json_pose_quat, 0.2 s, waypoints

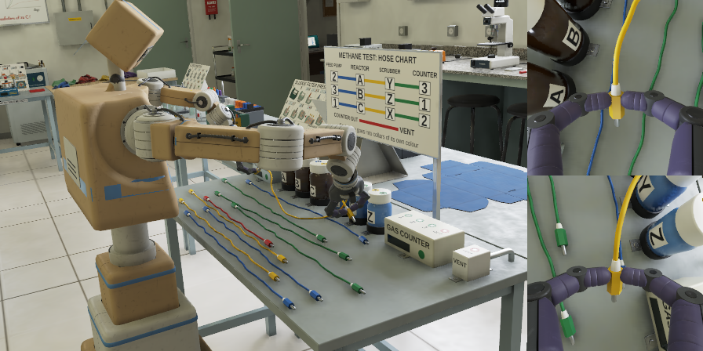R 519 -295 95, 38 50 -78, 92 -26 28, 8, tips 0 -12 129, 0 12 131. L 514 227 95, 34 -50 -80, -93 -27 -23, 8, tips 0 13 130, 0 -11 131. Base. Camera -307 -1491 629, 42 86 -28, 89 -46 -7
{"right": {"position": [0.519, -0.295, 0.095], "rotation": [0.073, -0.726, -0.602, -0.324], "gripper": 0.008, "thumb": [0.000, -0.012, 0.129], "index": [0.000, 0.012, 0.131]}, "left": {"position": [0.514, 0.227, 0.095], "rotation": [0.093, 0.736, -0.597, 0.306], "gripper": 0.008, "thumb": [0.000, 0.013, 0.130], "index": [0.000, -0.011, 0.131]}, "base": [0.000, 0.000, 0.000]}

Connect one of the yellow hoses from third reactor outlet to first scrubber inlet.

{"right": {"position": [0.514, -0.265, 0.112], "rotation": [0.103, -0.721, -0.564, -0.389], "gripper": 0.000, "thumb": [0.000, 0.004, 0.119], "index": [0.000, -0.016, 0.107]}, "left": {"position": [0.514, 0.217, 0.111], "rotation": [0.117, 0.728, -0.560, 0.379], "gripper": 0.000, "thumb": [0.000, -0.001, 0.121], "index": [0.000, 0.011, 0.115]}}
